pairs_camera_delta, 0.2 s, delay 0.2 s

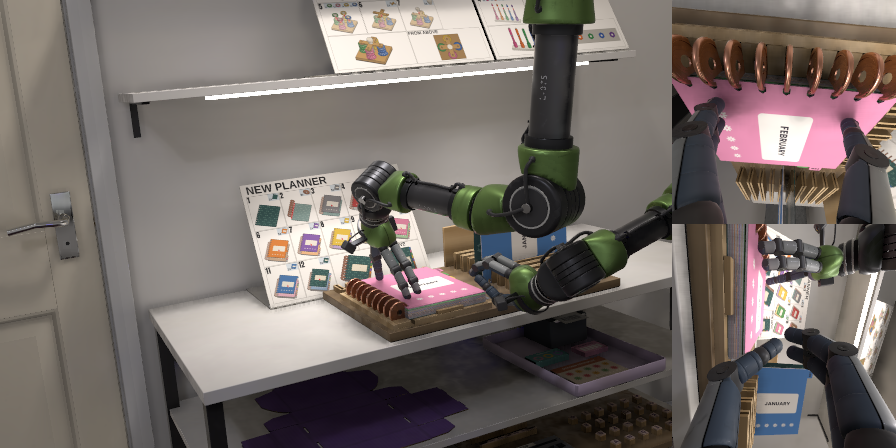R 281 99 1428, -60 -18 78, -21 -91 -37, 2, tips 0 -10 144, 12 9 146, -12 10 146. L 121 119 1526, 32 91 28, -39 -15 91, 126, tips 0 74 146, 12 -72 148, -12 -74 146. Base. Camera 1295, -8 -98 -21

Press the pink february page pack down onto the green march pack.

R: position x=+1 y=-91 z=-4 rotation rx=+16.3 ry=-11.7 rz=-2.7 grip=+5 thumb thumb_x=+0 thumb_y=-3 thumb_z=+1 index index_x=+0 index_y=+3 index_z=+1 middle middle_x=+0 middle_y=+2 middle_z=+1 | L: position x=+48 y=-7 z=+21 rotation rx=+0.2 ry=+8.5 rz=+1.0 thumb thumb_x=+0 thumb_y=+0 thumb_z=+0 index index_x=+0 index_y=-2 index_z=-1 middle middle_x=+0 middle_y=+1 middle_z=+0 | base forward=+0 left=+0 turn_left=+0.0
